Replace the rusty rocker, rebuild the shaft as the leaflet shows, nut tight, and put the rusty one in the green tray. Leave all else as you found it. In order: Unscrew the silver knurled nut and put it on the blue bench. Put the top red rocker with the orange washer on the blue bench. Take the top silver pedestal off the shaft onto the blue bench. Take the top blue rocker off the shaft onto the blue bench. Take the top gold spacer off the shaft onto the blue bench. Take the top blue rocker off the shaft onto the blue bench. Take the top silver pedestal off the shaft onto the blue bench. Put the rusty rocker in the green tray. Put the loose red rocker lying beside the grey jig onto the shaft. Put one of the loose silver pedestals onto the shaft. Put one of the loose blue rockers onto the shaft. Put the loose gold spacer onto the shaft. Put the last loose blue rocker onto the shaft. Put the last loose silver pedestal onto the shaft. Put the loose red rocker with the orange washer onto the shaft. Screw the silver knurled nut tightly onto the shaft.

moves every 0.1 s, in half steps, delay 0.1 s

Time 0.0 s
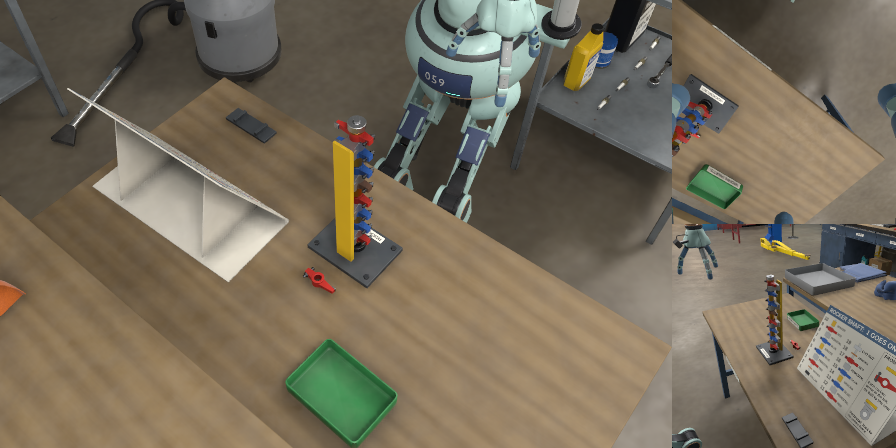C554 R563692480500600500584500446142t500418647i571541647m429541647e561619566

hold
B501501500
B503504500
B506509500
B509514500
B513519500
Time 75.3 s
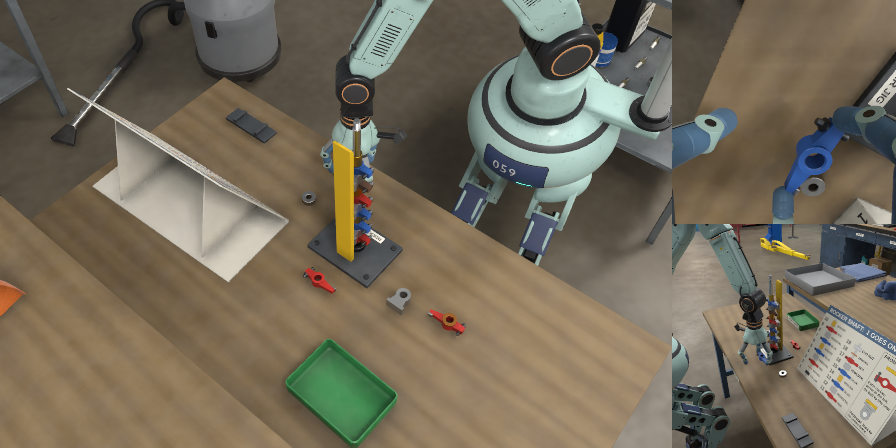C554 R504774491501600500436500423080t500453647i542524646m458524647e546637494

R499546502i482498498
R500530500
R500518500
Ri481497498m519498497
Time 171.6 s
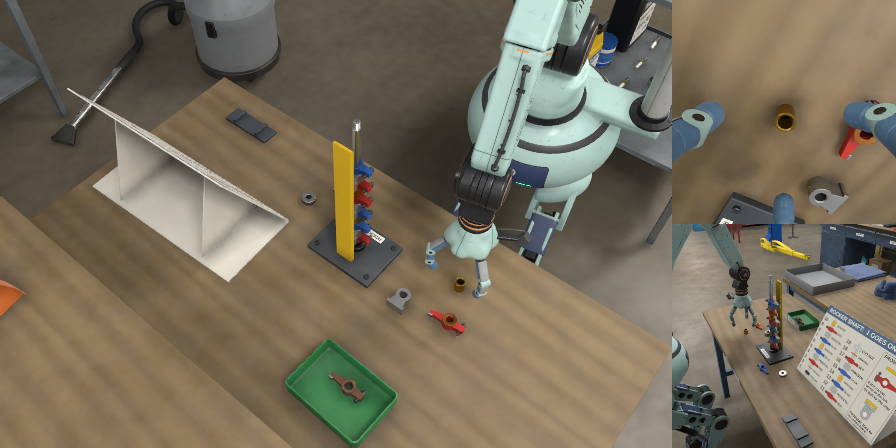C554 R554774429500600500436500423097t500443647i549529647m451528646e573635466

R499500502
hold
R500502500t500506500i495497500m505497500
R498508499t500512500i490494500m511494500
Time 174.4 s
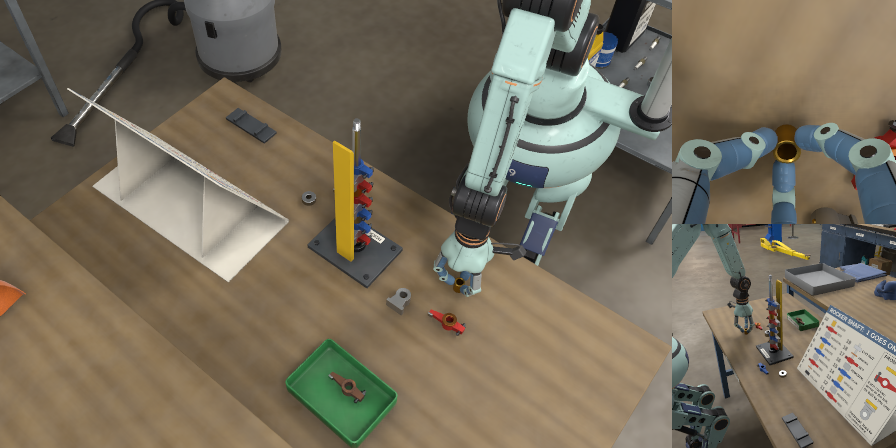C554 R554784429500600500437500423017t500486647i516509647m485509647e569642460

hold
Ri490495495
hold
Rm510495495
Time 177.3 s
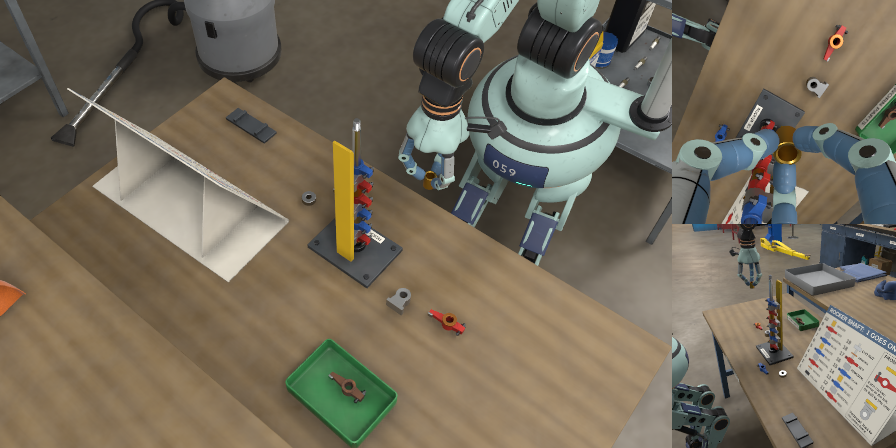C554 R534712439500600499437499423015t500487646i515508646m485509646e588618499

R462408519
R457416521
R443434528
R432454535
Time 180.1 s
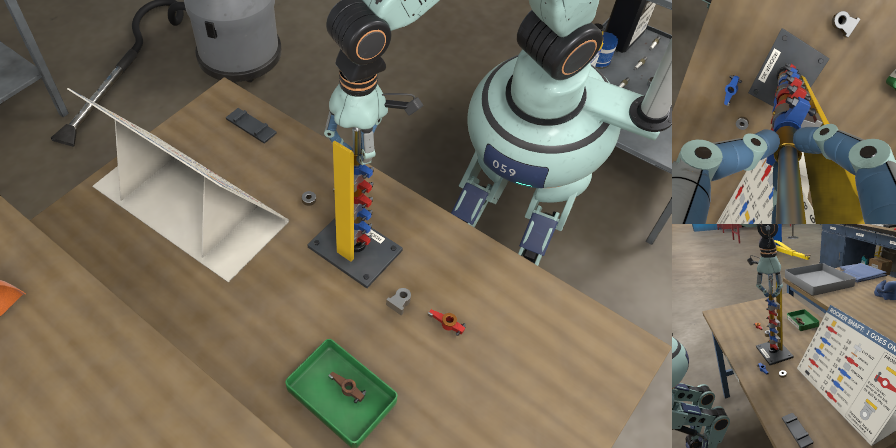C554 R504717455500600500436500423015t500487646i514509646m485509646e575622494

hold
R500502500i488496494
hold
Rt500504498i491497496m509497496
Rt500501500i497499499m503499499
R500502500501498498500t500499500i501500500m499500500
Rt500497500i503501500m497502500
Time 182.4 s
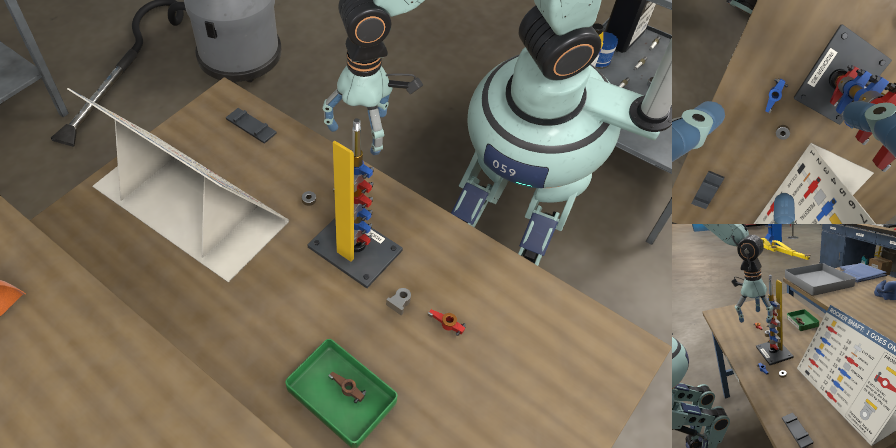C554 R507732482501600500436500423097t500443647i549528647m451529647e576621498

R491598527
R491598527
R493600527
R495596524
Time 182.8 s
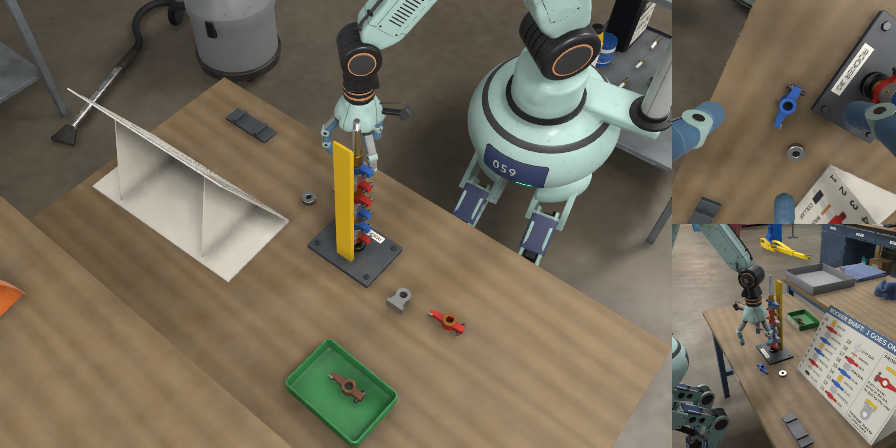C554 R505754488501600500436500423097t500443647i549528647m451529647e561627496

R494592519
R497582512
R500564504
R500534500
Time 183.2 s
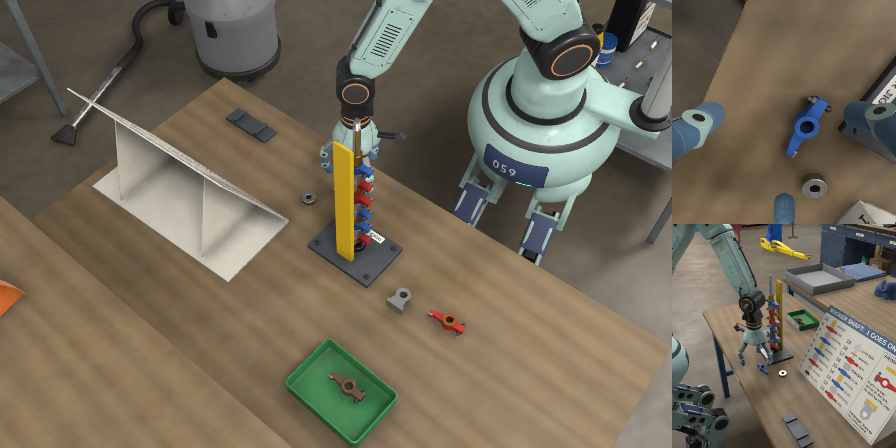C554 R504774492501600500436500423097t500443647i549528647m451529647e546637494

R500512500
hold
hold
R498514499502498501500t500501500i499500500m501499500
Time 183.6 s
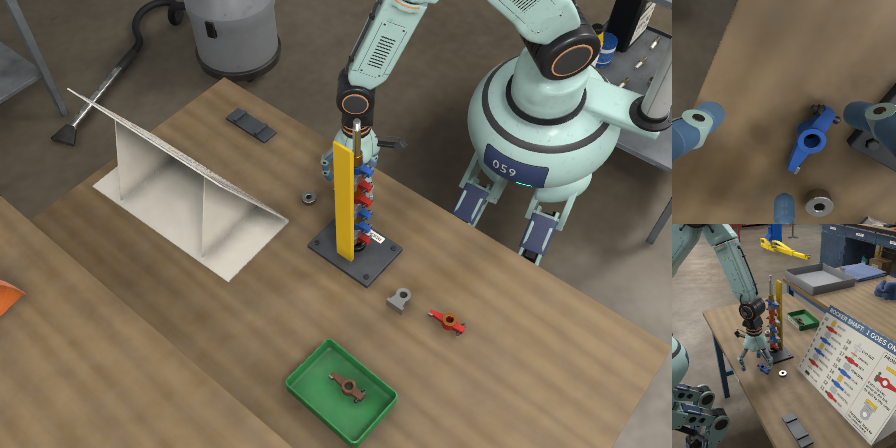C554 R504779492500600500436500423097t500443647i549528647m451529647e543639493

R498530499502496501500t500505500i494497500m505497500
R498534499t500501500i499500500m500499500
R498530499t500504500i496497500m504497500
R498518499t500499500i501500500m499500500
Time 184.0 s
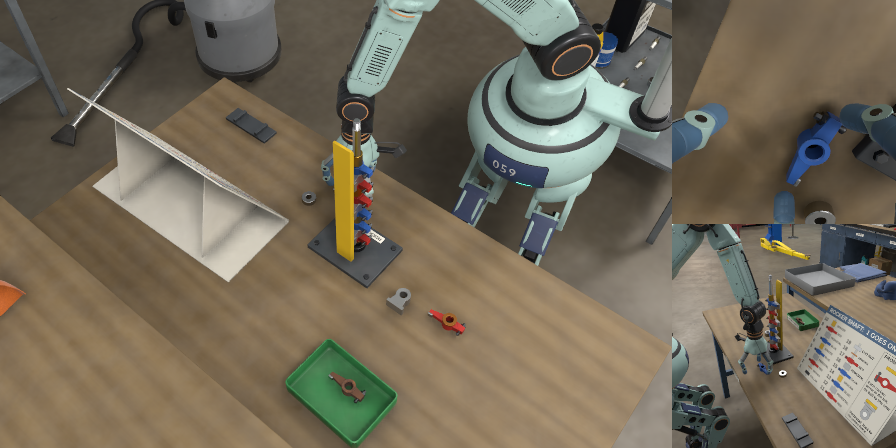C554 R504784492500600501438501422091t500446647i546527647m453527647e540643492

hold
hold
Rt500504500i496498500m504498500
hold
hold
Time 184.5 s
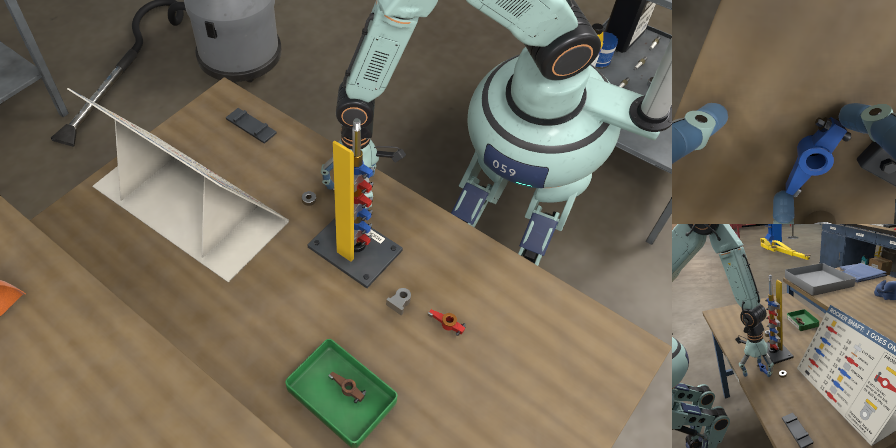C554 R503786491500600500438500422091t500446647i546526647m453526647e538644491

Rt500500499i499500500m501500500
Rt500503500i495497500m505498500
Rt500507499i490495499m510495499
Rt500509499i487493498m512493498
Rm512494498
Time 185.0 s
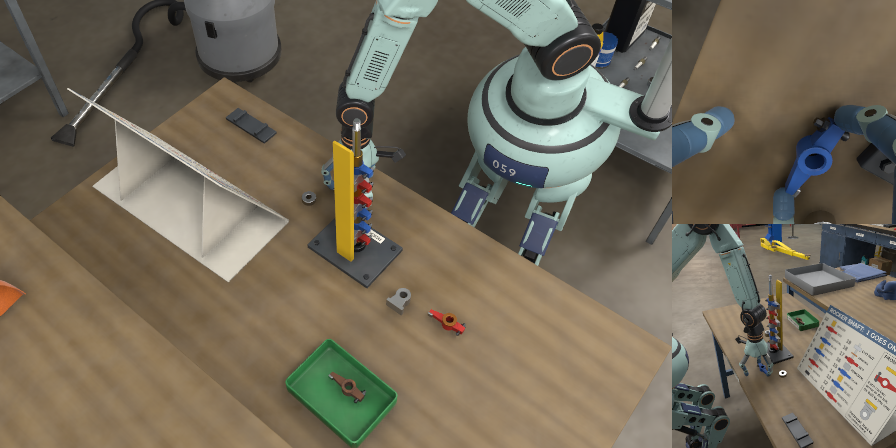C554 R503786491500600500438500422081t500452646i543524647m457524647e538644491

Rt500497501i498501500m502501500
Ri498503500m503503500
Ri497503500
Ri496502500m504502500
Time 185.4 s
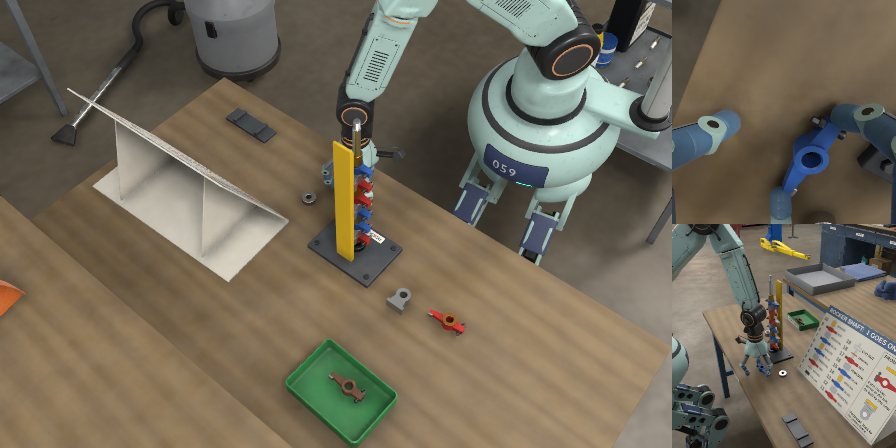C554 R503786492500600501438500422079t500454646i543523647m456523646e538644491

Ri495501500m505501500
hold
R500492500i494500500m506500500
R500482500
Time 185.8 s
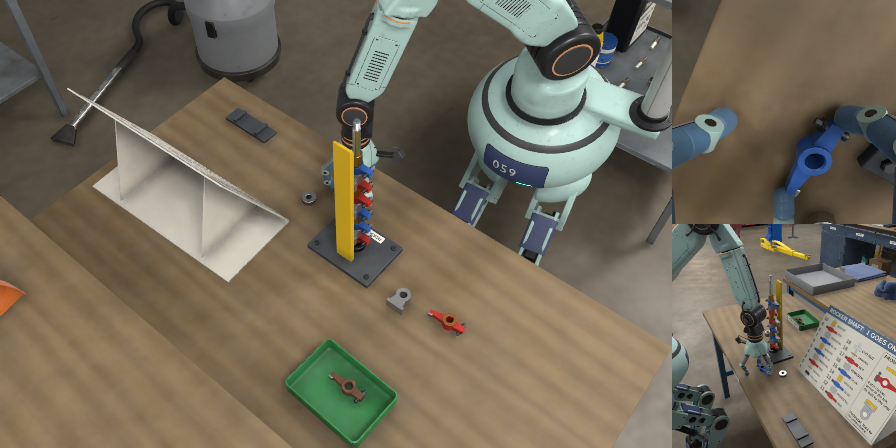C554 R503786492500600500438500422082t500453647i543525647m457525647e538644491

R500464500i493499500m507499500
R500450500
R500446500i492498500m508498500
R500452500
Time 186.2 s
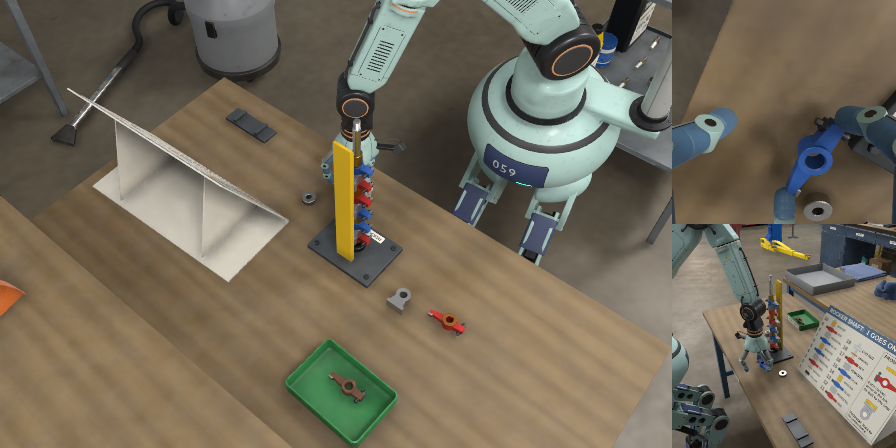C554 R503779491500600500438500422082t500453647i543525647m457525647e543640493

R500472500i492497499
R500490500i491497499m509497499
R500498500
Rm510497499
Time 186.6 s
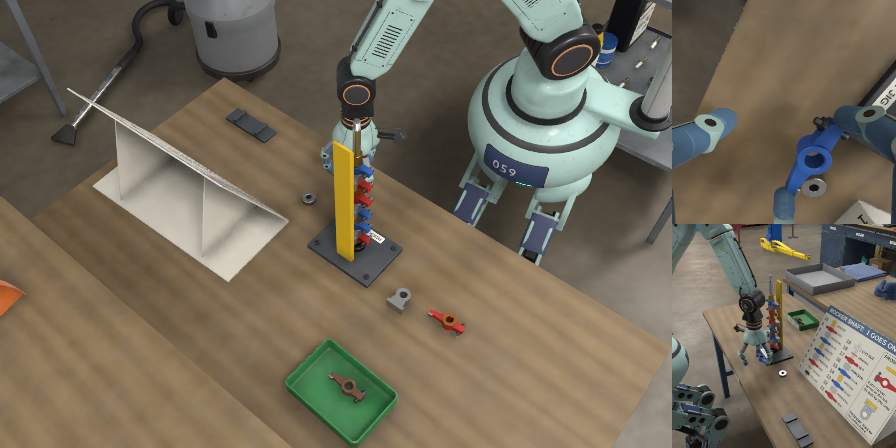C554 R503773492500600501438500422081t500453647i543524647m457525647e548636494

R500498500i490498499
R500476496m510498499
R499448491i489498498m511498498
R500420485
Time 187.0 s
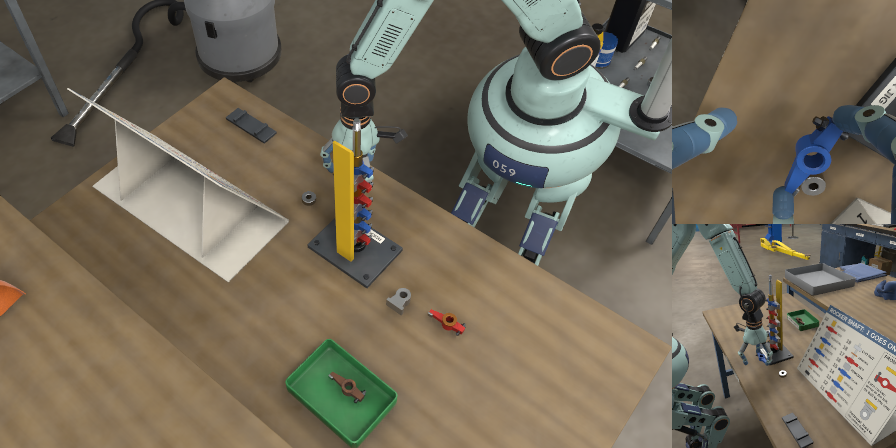C554 R503771491500600501438500422080t500453647i543524647m457524647e549635494

R501404483498500499500
R499400482i488498499m511498499
R498400484i488498499m512498499
R499400482
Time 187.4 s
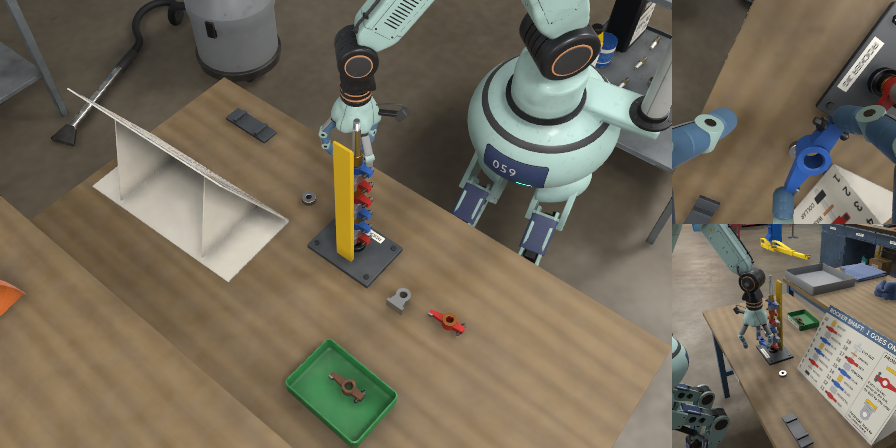C554 R504751488500600500438500422080t500453647i543524646m458524646e563626496

R499396482500502500500i487498499
R499398482i487498499m513497499
R499400482i486498498
R499398482
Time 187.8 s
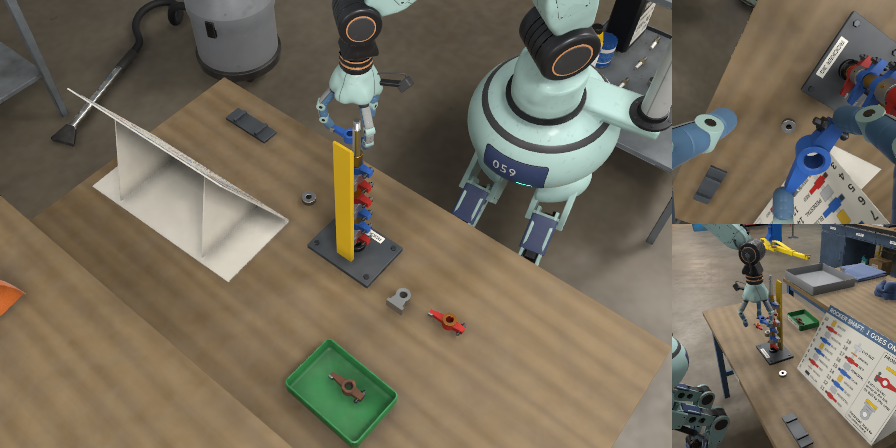C554 R504729484499600500437500422080t500453647i543524647m457524647e576621499

R499396482m514498498
R499400482i486498498
R499402482i485498498m515498498
R501408472499502497500
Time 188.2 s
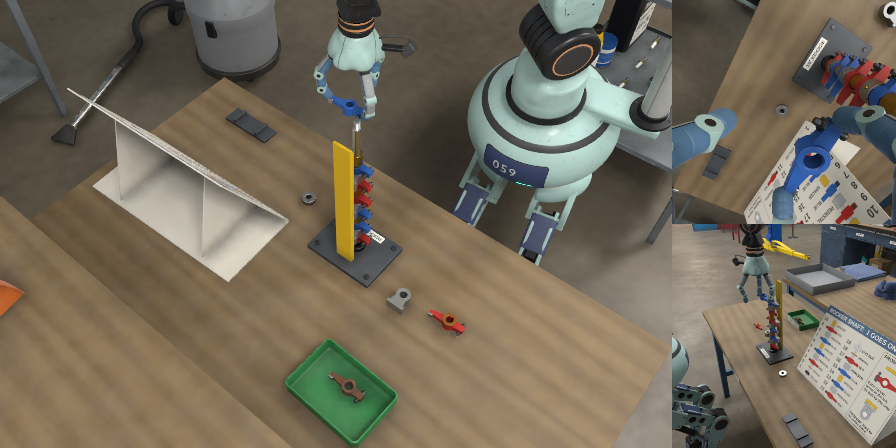C554 R504706481499600500437500422080t500453647i542524646m457523647e584618501

R502414458
R506442438i484498498m516498498
R510474424500500500500
R509502430
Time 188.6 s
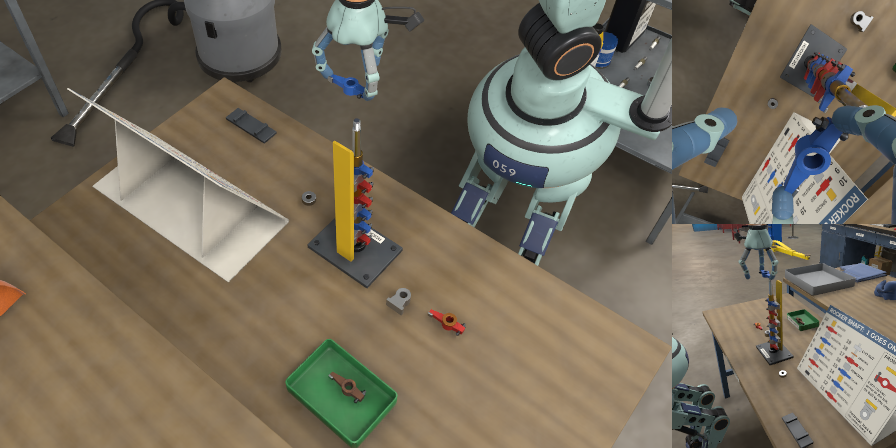C554 R505689471500600500436500423080t500453647i542524646m457523647e585618501

R509518445m517498498
R506516470i483498498
R502506490
hold
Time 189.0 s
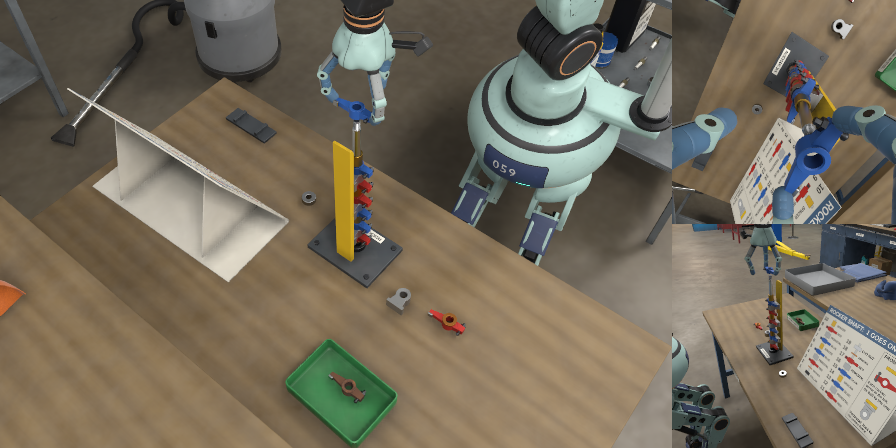C554 R506691460500600501436501423080t500453647i542524646m458523647e583619499

Ri482498498m518498497
R500500500
R500506500i482497498
R500516500500502500500m519498497
R500520500i481497497
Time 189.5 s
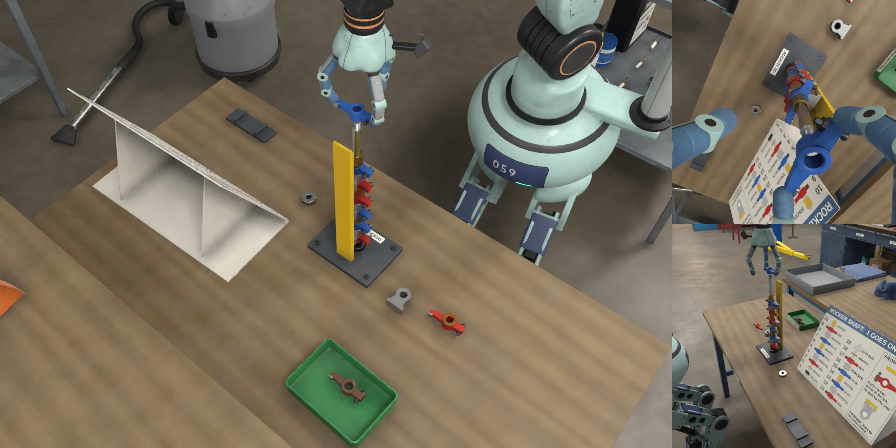C554 R506691460500600500436500423080t500453647i542524647m458523647e583619499

R500520500
R500526500i480497497
R500536500m519498497
R500544500
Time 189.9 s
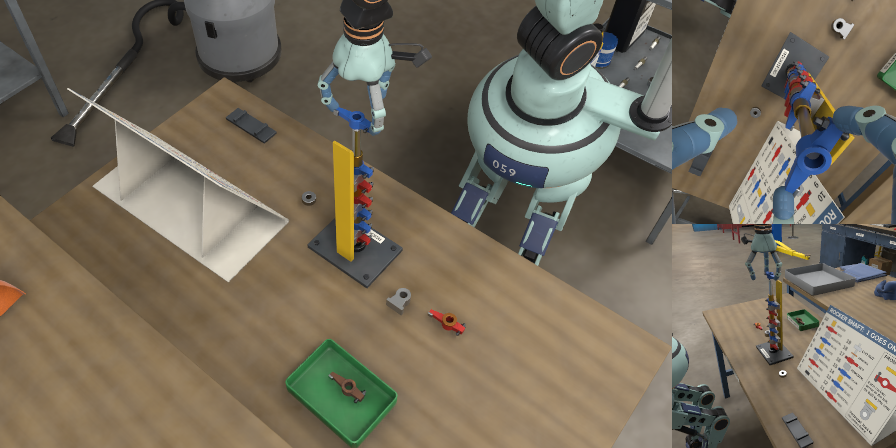C554 R506697460500600500435500424080t500453647i542524647m458524647e582619498

R500548500i479496497m520498497
R500552500
R500550500
R500540500
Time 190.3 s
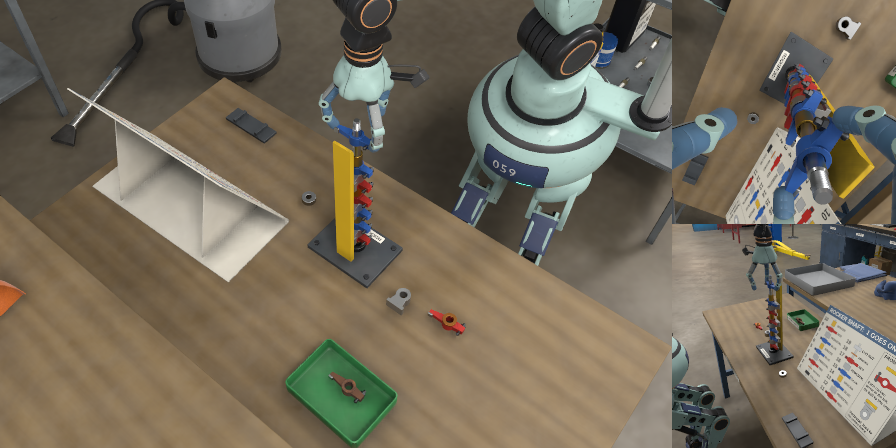C554 R506707460500600500436500424080t500453647i542524647m458524647e580620497

R500524500i478496497m521497497
R500512500i478496496
hold
hold
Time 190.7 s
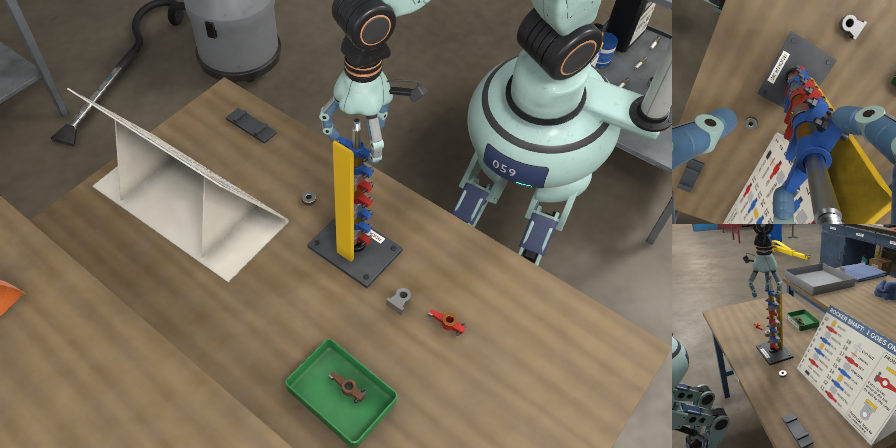C554 R506713459500600500436500424080t500453647i542524647m458524646e578621496

R503502503t500496500i481498497m518499498
R505502504t500487500i489504500m509505500
R506502507i491505500m508506500
R506500507i493505500m506505500
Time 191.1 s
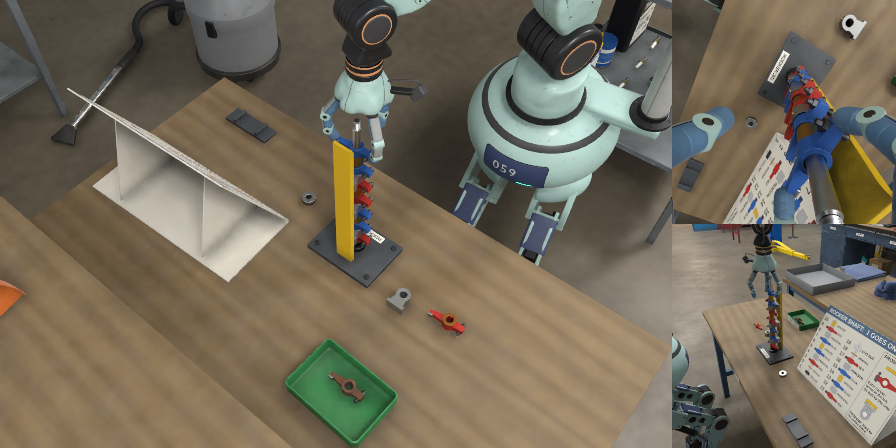C554 R507713460500600500436500424084t500448647i542525647m457525647e579620496

R504502506i495503500m505503500
R501502503i497502500m504503500
Ri498502500m503502500
Ri499502500m501502500
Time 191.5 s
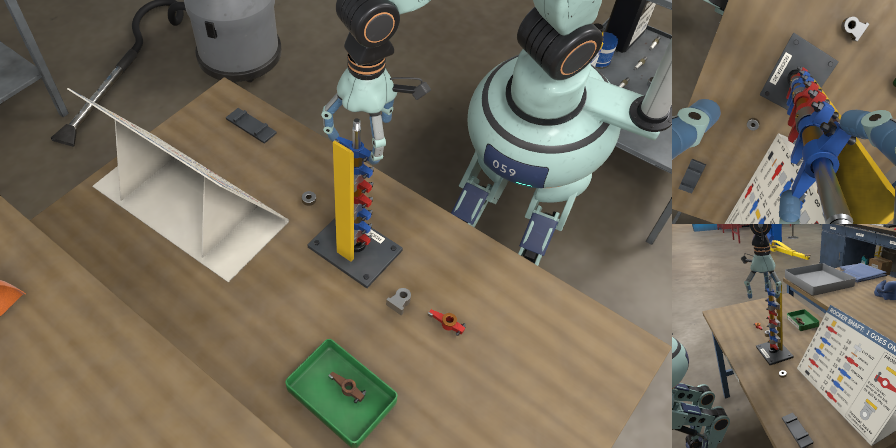C554 R507713461500600500436500424095t500440647i543530647m457532647e580620497

Ri500502500m499500500
Ri501502500m498499500
Ri502502500m496499500
Ri503502499m495499500
Ri506498500m494499500
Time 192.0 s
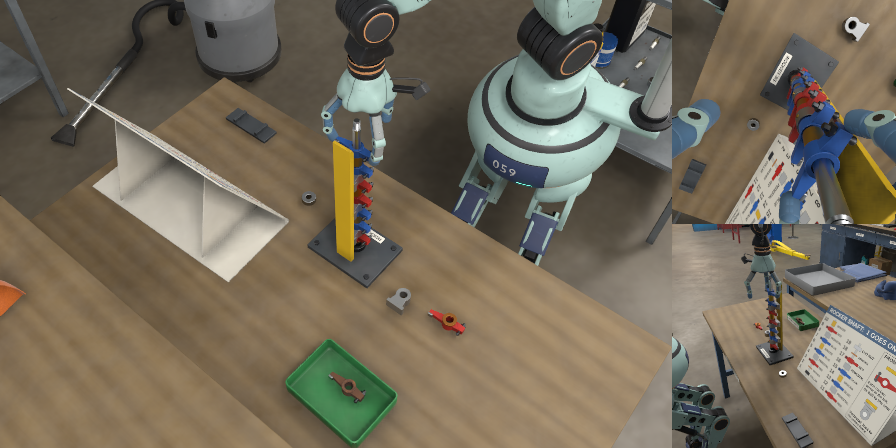C554 R507713461500600500436500424098t500440647i545533647m455532647e580620497

Ri506497500
Ri505497500
Rm498499500
R502496501t500502500
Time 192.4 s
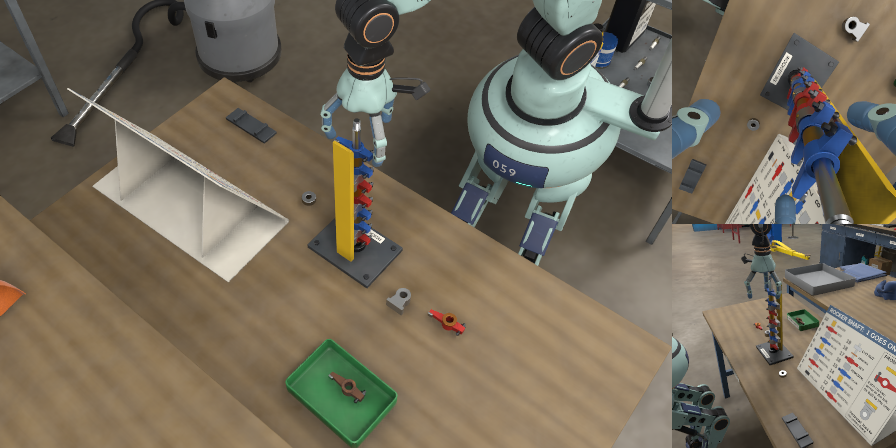C554 R507713461500600500436500424103t500440647i551530647m449531647e580620497

R507478503t500506500i495497500m504497500
R517460505t500503500i498498500m502499500
R552468515t500503500i497498500m503498500
R586488527t500497500i500500499m499500500
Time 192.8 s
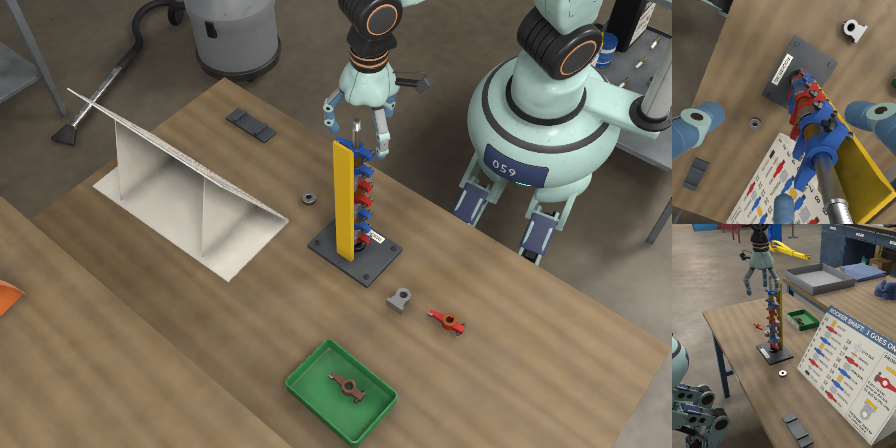C554 R509709461500600500436500424097t500444647i549528647m451528647e583619498

R602498531t500501500i495497500m504498500
R603504527t500499500i501500500m500500499
R593526510i501501500
R575552485m498501500
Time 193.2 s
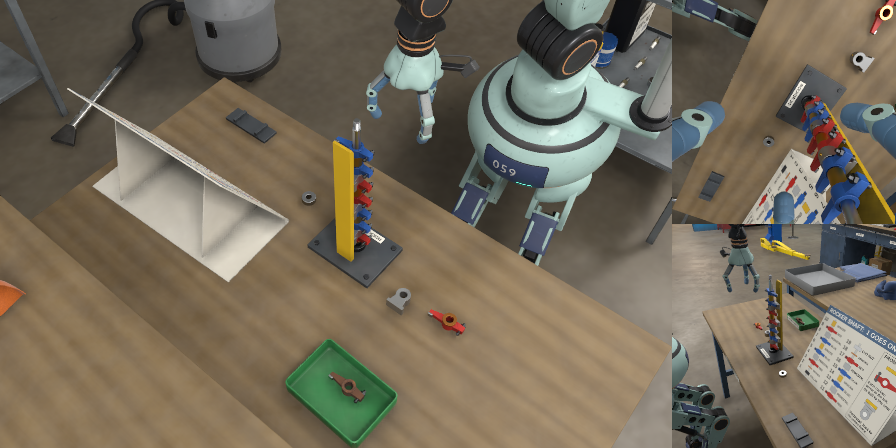C554 R529708468499600500435499424094t500444647i547527647m452527647e600616508

R534570460
R500580442
R482586432
R477588430
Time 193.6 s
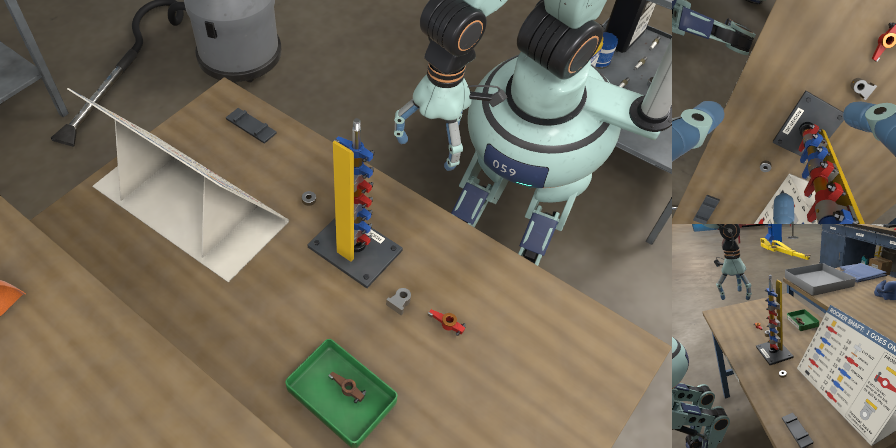C554 R538722461500600501436500424098t500443647i549528646m450528647e597616507

R476586432
R476584432
R476584432497498501500
R476584432
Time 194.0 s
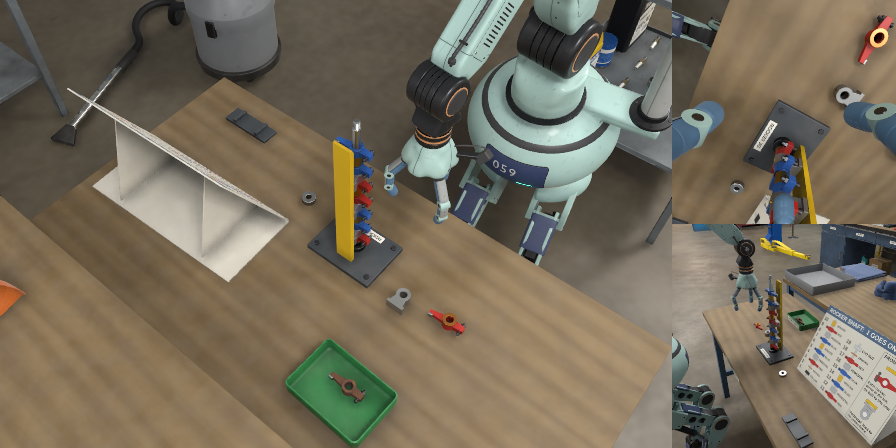C554 R534740445500600501436501424098t500443647i549529646m450528647e580621491

R474586431
R475586434
R478586439
R481586447
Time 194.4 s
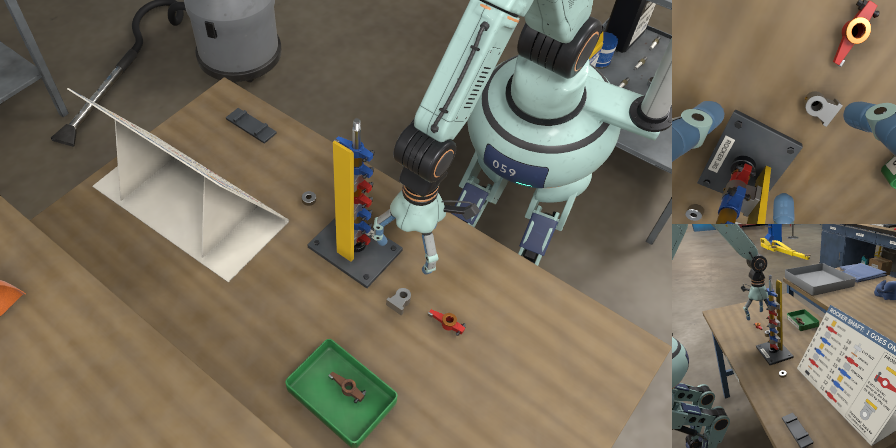C554 R529759431500600501436501423098t500443647i549529646m450528647e568633475

R487578464
R492568484
R496540494
R500514500
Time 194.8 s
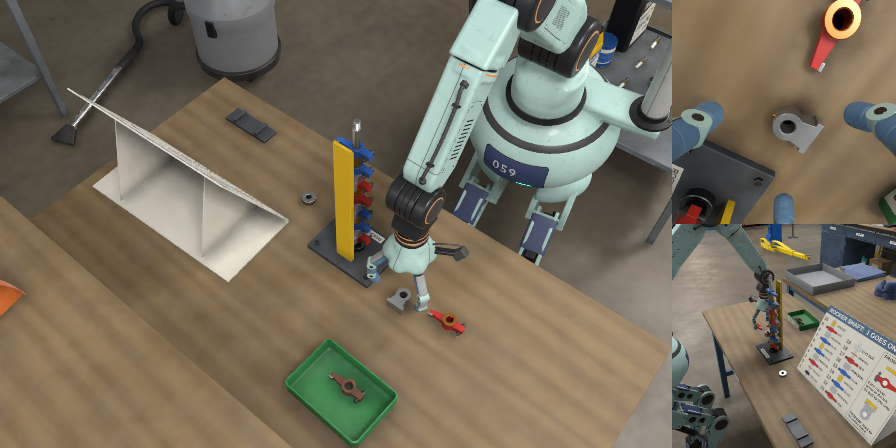C554 R526775423500600501436501423098t500443647i549529646m450528647e560644463

hold
hold
R497512501t500507500i495497500m505497500
R496522500t500513500i489494500m510494500
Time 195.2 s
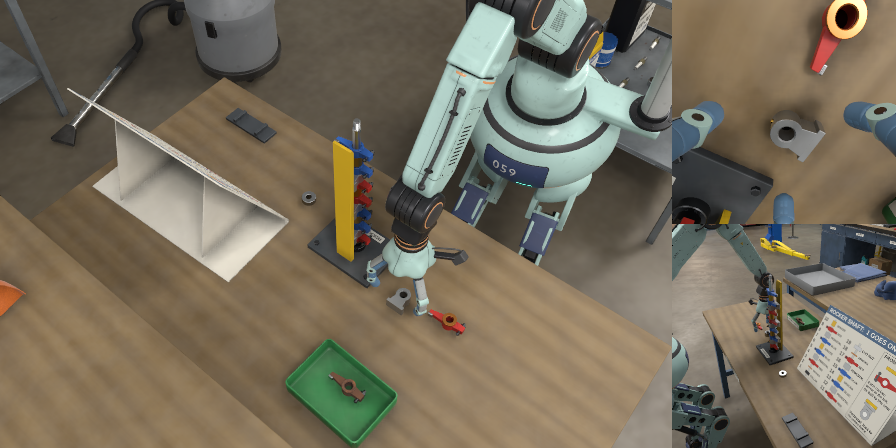C554 R526777423500600500436500423098t500443647i549529646m450528647e559645463

R496526500i489494500m510494500
R498524499t500509500i490494500m510494500
R500524500t500511500i490494500m510494500
R500522500t500512500i490494500m511494500
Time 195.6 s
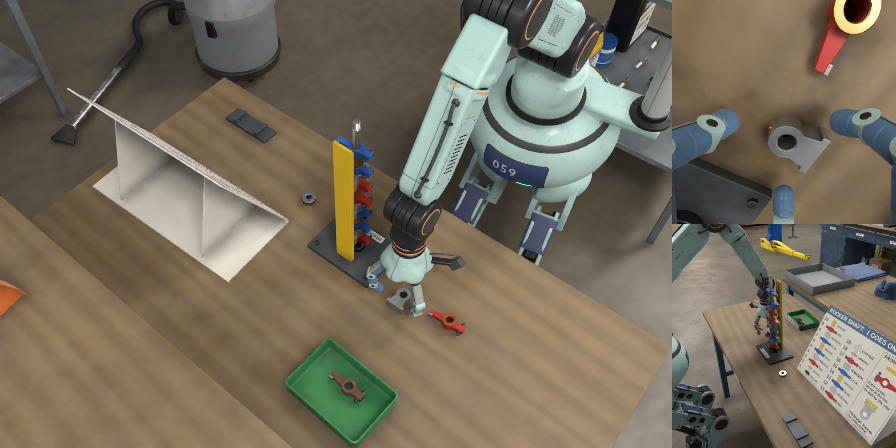C554 R526782423500600500436500423073t500456647i538523646m460523647e557649461

R500514500t500502500i498499500m503499500
Rt500505498i493496498m508496498
Rt500502499i499499500m502499499
Rt500507499i494496499m506496499
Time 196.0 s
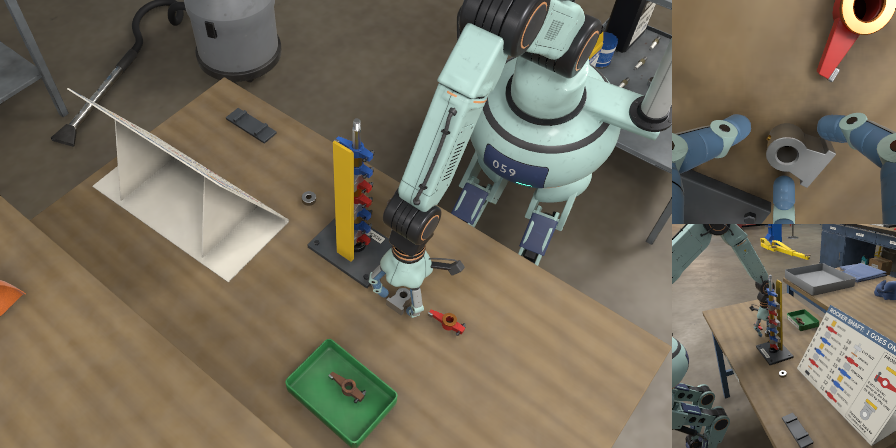C554 R526786423500600500436500423056t500464647i531518646m469518647e556651459

Rt500508499i492495498m508495498
Rt500499501i501500501m499500501
Rt500502500i497498500m503498500
Rt500503501i499499502m502499502
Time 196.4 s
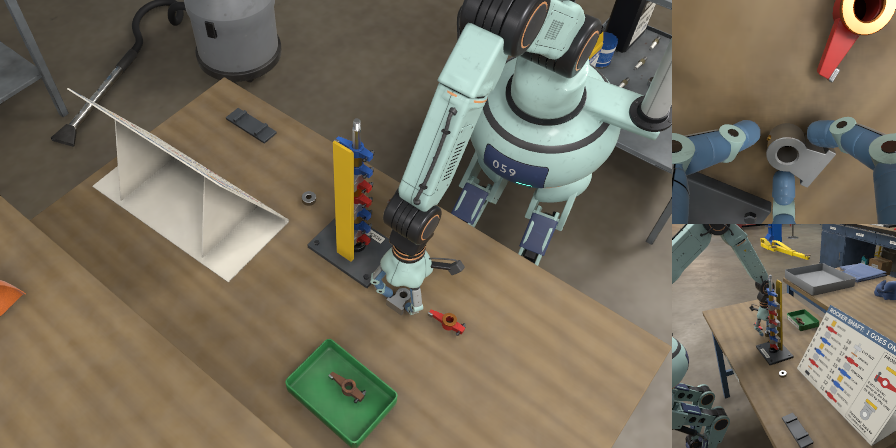C554 R526785423500600500436500423043t500470646i525515646m475514646e556651459

Rt500504501
Rt500504501i497498501m503498501
Rt500505500i496498500m505497500
Rt500506500i495497500m505497500
